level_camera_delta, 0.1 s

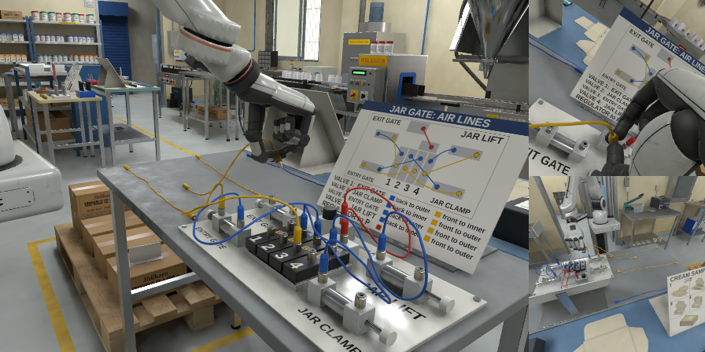R 34 213 806, 9 99 14, 83 -15 54, 0, tips 25 51 155, 26 79 157, 9 64 88, -15 61 79, -32 60 72. Base. Camera 390, 1 29 96, 100 -2 0

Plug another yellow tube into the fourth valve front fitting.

R515499460513507511500t504522488i504480488m500500500r500500500l501500500 B500500500
